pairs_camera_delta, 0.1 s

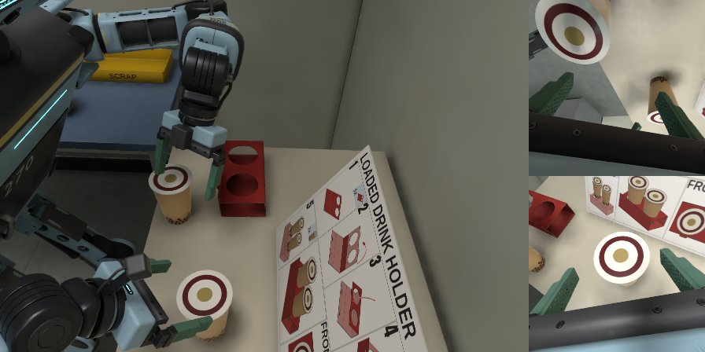R -126 180 577, 57 14 81, 63 56 -54, 110. L -152 8 718, -25 88 40, 86 40 -33, 110. Base. Camera 702, 4 -70 -71

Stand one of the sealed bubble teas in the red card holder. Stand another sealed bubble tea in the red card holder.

R: position x=+0 y=+4 z=-2 rotation rx=+0.5 ry=+0.2 rz=+0.5 | L: position x=-1 y=+1 z=-1 rotation rx=-0.5 ry=+0.2 rz=+0.1 | base forward=+0 left=+0 turn_left=+0.0
